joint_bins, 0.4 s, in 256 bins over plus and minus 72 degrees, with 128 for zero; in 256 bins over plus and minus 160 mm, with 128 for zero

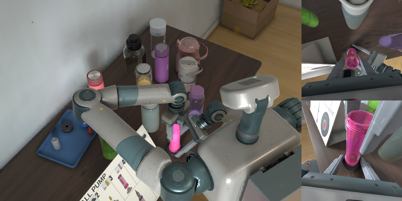R joints 17 31 -45 132 -131 72 -14, 407 12 767, 15 71 -69, 98 -21 0, 70. L joints 93 17 -99 128 -93 82 129, 407 14 887, 1 0 -100, 32 -95 0, 57. Torso joints 662. Base. Camera -386 584 2245, 56 -32 -76, -53 -85 -3

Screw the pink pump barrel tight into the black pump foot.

128 128 128 128 128 128 128 120 128 128 128 128 129 127 149 113 128 128 128 128
